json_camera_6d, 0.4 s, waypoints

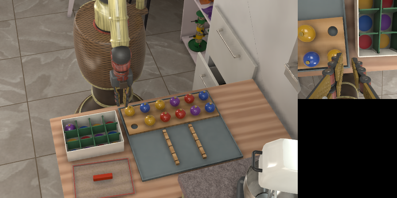R -121 12 1952, -3 69 73, -97 16 -20, 19. Base. Camera 1557, 3 -68 -73
{"arm": {"position": [-0.121, 0.012, 1.952], "rotation": [0.249, 0.710, -0.659, -0.968, 0.158, -0.196], "gripper": 0.019}, "base": [0.000, 0.000, 0.000]}

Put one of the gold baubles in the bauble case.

{"arm": {"position": [-0.083, 0.014, 1.975], "rotation": [0.249, 0.714, -0.655, -0.968, 0.166, -0.187], "gripper": 0.019}, "base": [0.000, 0.000, 0.000]}
